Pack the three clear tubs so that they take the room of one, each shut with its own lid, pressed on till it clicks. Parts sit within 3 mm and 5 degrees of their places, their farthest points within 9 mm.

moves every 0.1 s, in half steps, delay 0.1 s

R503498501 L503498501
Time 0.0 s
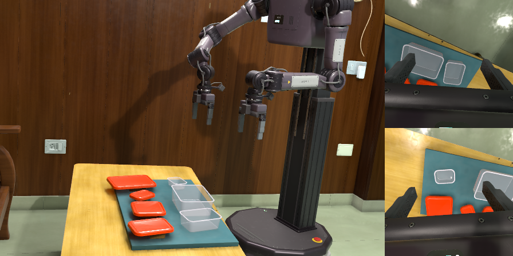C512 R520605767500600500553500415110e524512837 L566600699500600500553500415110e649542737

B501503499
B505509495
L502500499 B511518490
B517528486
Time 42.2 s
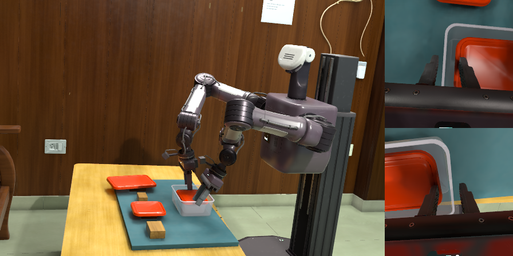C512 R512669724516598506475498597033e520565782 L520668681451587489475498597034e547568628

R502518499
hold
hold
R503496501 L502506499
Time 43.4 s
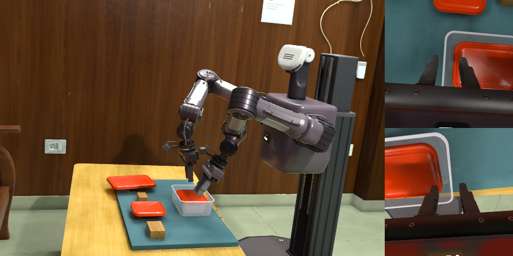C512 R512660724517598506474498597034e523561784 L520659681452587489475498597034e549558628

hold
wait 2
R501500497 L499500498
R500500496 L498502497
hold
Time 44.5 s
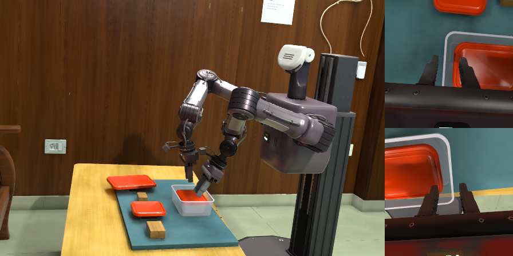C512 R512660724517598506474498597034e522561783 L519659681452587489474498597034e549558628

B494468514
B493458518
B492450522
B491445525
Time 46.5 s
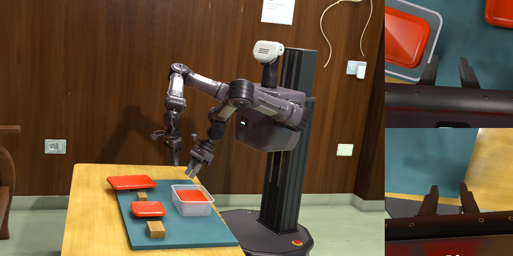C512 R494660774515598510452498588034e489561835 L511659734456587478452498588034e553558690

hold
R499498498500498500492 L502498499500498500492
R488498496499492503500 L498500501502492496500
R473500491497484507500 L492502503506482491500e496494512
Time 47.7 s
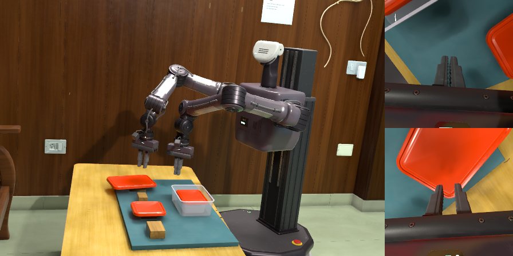C512 R452662755492599494404494529014e487564821 L495663748498600501401497514001e546570698

R411500426476432510494e493538455 L421510547540432503500
R419502431475434506496 L425516535535440507500
R429510443478440502497 L444524523526456507500
R440516453481448503500 L465530512517472504500
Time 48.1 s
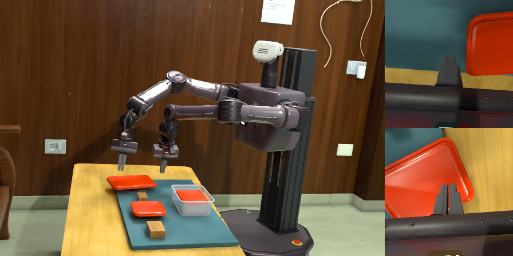C512 R432663740495596473403490480000e486572808 L478666757489596527407500464000e545582698

R460524466485462502500 L482526504507488503500
R478530481491476501500 L497518502502498503500
R493526493496488500500 L503508501
R501518497
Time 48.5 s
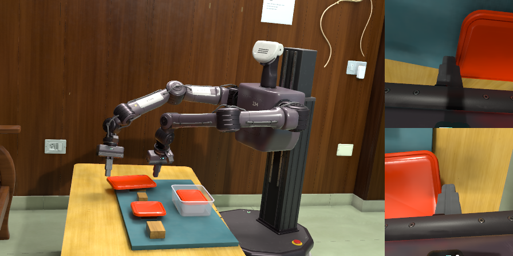C512 R424668734503593465410487458000e488580798 L474671759485594531410500456000e545586698

R503508501
hold
hold
hold
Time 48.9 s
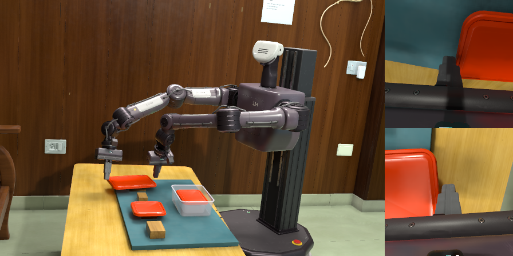C512 R423671733503593464411486457000e488583797 L474671758485594531410500457000e545586698

hold
hold
R507496503
hold
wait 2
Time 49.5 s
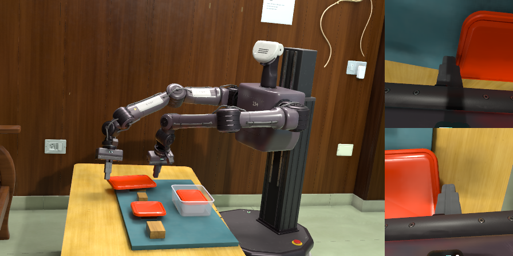C512 R424671733503593464411486457000e488582798 L474671758485594531410500457000e545586698

R503510501 L503510498
R503524501 L503522498
R504526502 L502524499
R507516503500502500500 L499518498
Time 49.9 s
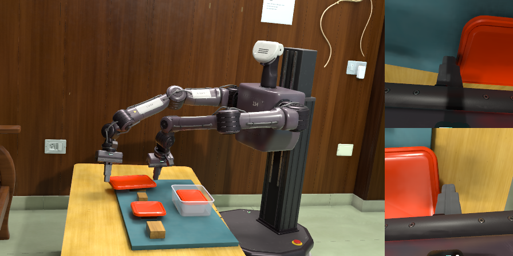C512 R424675733503593464411486457000e489585797 L474675758485594531410500457000e545588698

R510506505 L493508497
R516500507 L490500495
R513498506
L497498495
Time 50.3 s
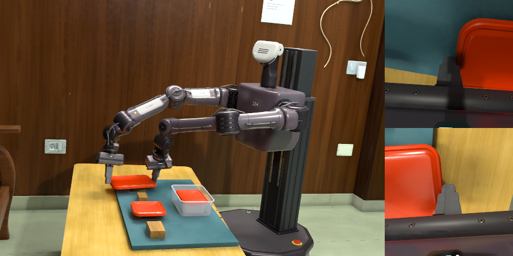C512 R425676734502593463411485458000e488584799 L473677758486594531410501457000e545589700

R510500501
hold
R508498502 L496496493
R508492502 L496490493
R508482502 L497478495
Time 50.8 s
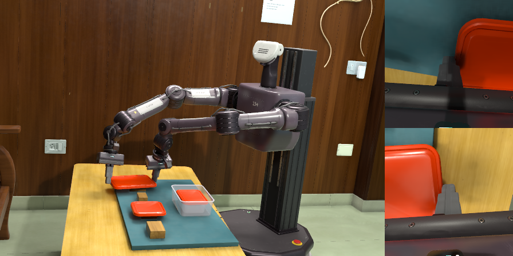C512 R425676734502593463411485458000e488584800 L473676758486594531410501457000e545589700

R511464503 L497460495
R510448505501500497500 L499446494498500501500
R515444505501506497500 L508440486498506501500
R524450504501514497500 L519444474501514502500e511462469
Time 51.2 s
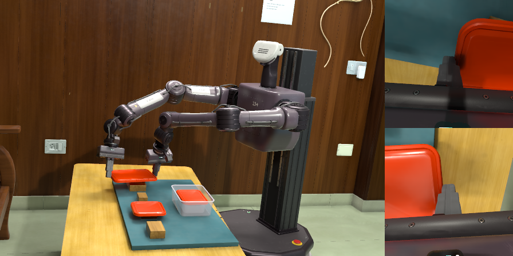C512 R425667734502593463410485459000e487579802 L473668758487594531409501458000e545586699

R534464505501524497500 L535458454501524502500
R545478507502536496500 L551474438499536503500
R556492510501544494500 L559488425499544503500
R563498510500546496500 L564494417499548503500
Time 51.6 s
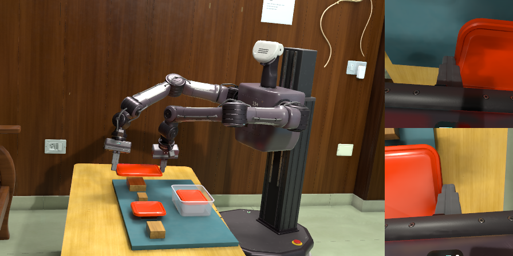C512 R432661736492593464402486485000e486572816 L485661745496594534401502484000e551577685

R570500510501548497500 L561494417499550503500
R575498510501548497500 L557494417499550503500
R579498509501548497500 L552496418500550504500e529468470
R582498507500548496500 L549496420502550503500
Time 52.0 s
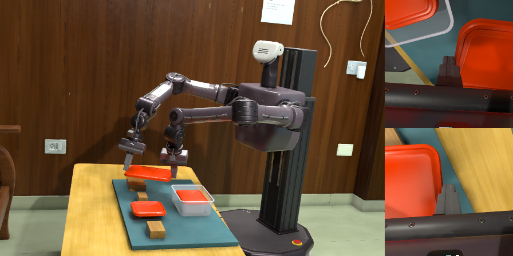C512 R444661738480593468403485517000e485572825 L497661730508594533401502517000e557574677

R588498504500548496500 L543496421502550503500
R592500504500548496500 L539496423501550502500
R595500502501550497500 L537496427499550503500
R598500498501550497500 L534496429500550504500
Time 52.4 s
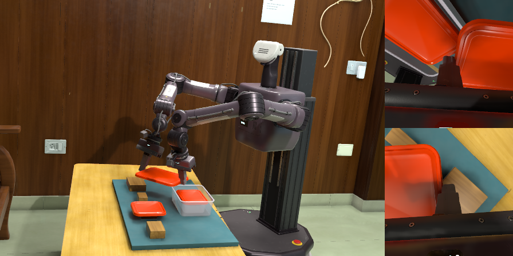C512 R464660740469593479419485557000e485572824 L509661710521594527417502556000e562565673

R603500495498548497500e501496441 L530496431502550503500
R605500491498548497500e508476419 L528496435502550503500
R607498487498548497500e521456397 L525496442502550503500
R606498485499548498500e532448390 L521496447501550502500
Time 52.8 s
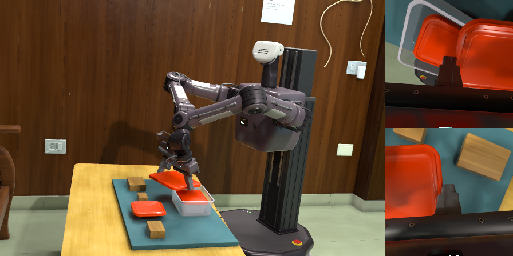C512 R482661739464593490441486580000e486570814 L515661697528594519440502580000e563561674

R598498483499544498500e542454393 L517496456501546502500e493492511
R586498484499538498500e544464409 L514496465503538501500
R564498486498528497500e534476438 L509498478503528501500
R540498489496516498500e523486465 L505498490503518501500
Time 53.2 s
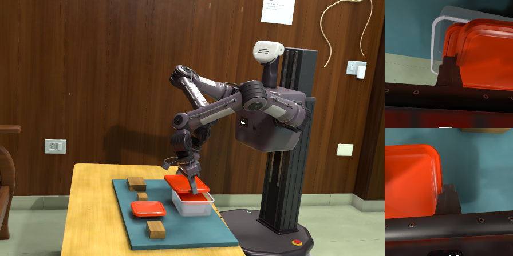C512 R501661737463593502469485594000e494560791 L519661686533594509468502595000e562557677

R519498493497506499500
R508498495
hold
hold
R508500486e506498491 L505500497
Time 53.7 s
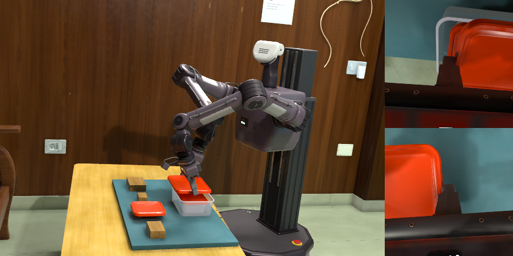C512 R504661736463593504474486595000e498558786 L519661685534594508473502596000e562557677

R513504475e515494479 L510504486
R520506464498500497500e524492466 L516506476
R522510460e529490460 L520508471
R516512466e528492466 L517512478
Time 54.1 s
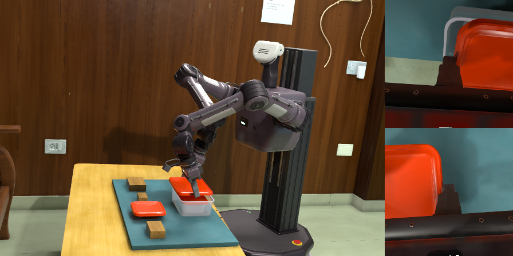C512 R507662731464593504474486596000e502556780 L522662680534594508473502596000e565557674

R509512478497498499500e518498477 L510514489e501520490
R507514489e509504487 L503512501e497524492
R504514495 L500512507500500500500e494526494
R502510496 L500510507e494516499
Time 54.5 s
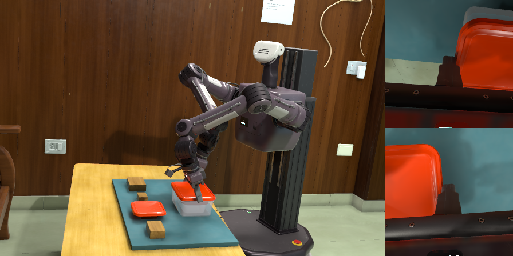C512 R509665728464593504473486595000e505555777 L524665677534594508473501596000e565559672

R504506495 L500508507
R504504495
hold
hold
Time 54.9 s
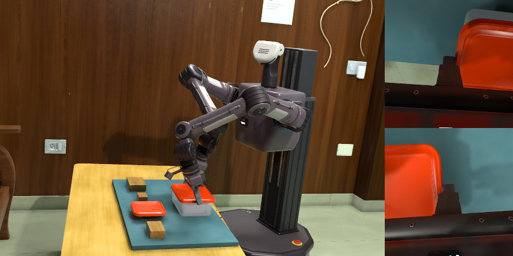C512 R509667728464593503474486595000e505557776 L524667677534594507473502596000e565561672

R501498502 L503498498
R499496510 L505496490
R497488511 L504488491
R499478506 L502480499
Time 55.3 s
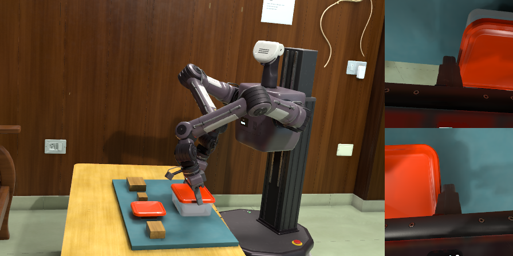C512 R508666729465593503473487595000e504556778 L524666675534594508473501596000e566561671

R500476500 L502478503
R503482493 L501482509
R503490475 L501490528
R502496458 L501498542
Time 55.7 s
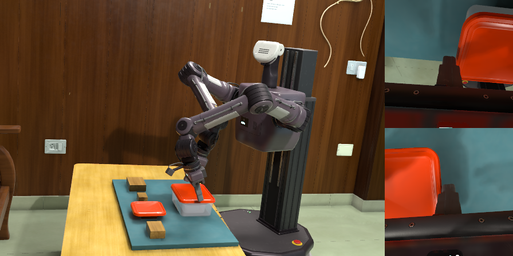C512 R508662727465593502473487596000e505554777 L524663678534594508473501596000e567559672

R502504466 L499504536
R503512482 L500510523
R502514492 L502514511
R502512499 L500512504
